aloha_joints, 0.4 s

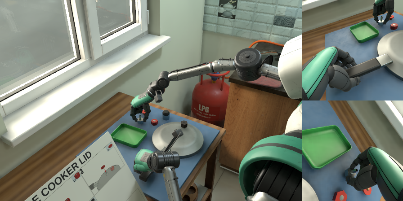R joints 101 11 -119 48 116 -35 -7, 697 -35 38, 0 0 -100, 80 59 0, 10, tips 15 30 124, 15 65 125, 7 45 63, -10 43 56, -22 42 51. L joints 14 40 -17 128 30 -70 53, 477 145 45, 8 -40 -91, -99 -12 -4, 26, tips 15 -25 124, 21 -66 125, 4 -66 125, -12 -66 122, -28 -65 109. Torso joints 230. Base. Camera -2 690 819, 54 -62 -56, -76 -64 -3
[0.236, 0.692, -0.294, 2.239, 0.532, -1.229, 0.922, 0.27, 0.015, -0.025, 0.124, 0.021, -0.066, 0.125, 0.004, -0.066, 0.125, -0.012, -0.066, 0.122, -0.028, -0.065, 0.109, 1.765, 0.200, -2.077, 0.842, 2.029, -0.606, -0.120, 0.11, 0.015, 0.030, 0.124, 0.015, 0.065, 0.125, 0.007, 0.045, 0.063, -0.010, 0.043, 0.056, -0.022, 0.042, 0.051, 0.230, 0.000, 0.000, 0.000]

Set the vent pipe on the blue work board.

[0.237, 0.691, -0.295, 2.239, 0.528, -1.230, 0.923, 0.12, 0.015, -0.057, 0.112, 0.021, -0.050, 0.120, 0.004, -0.058, 0.122, -0.012, -0.061, 0.120, -0.027, -0.063, 0.108, 1.748, 0.195, -2.072, 0.828, 2.026, -0.600, -0.128, 0.00, 0.016, 0.047, 0.118, 0.018, 0.047, 0.119, 0.007, 0.045, 0.063, -0.010, 0.044, 0.056, -0.022, 0.042, 0.051, 0.230, 0.000, 0.000, 0.000]
